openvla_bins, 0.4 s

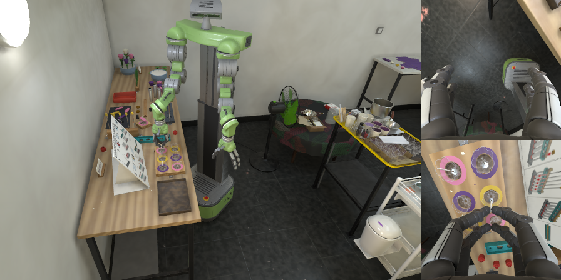R -298 23 1649, -4 81 59, -100 -2 -4, 0, tips 18 -8 147, 18 8 146, -18 7 146, -18 -7 146. L 86 116 1517, -3 81 58, -81 -37 46, 126, tips 18 74 147, 18 -74 147, -18 -74 147, -18 74 147. Base. Camera 1122, 4 -81 -58

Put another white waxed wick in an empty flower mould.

127 137 134 128 128 128 0 128 128 128 128 128 128 128 128 128 128 128 128 128 128 128 128 128 128 255 128 128 128 128 128 128 128 128 128 128 128 128 128 128 128
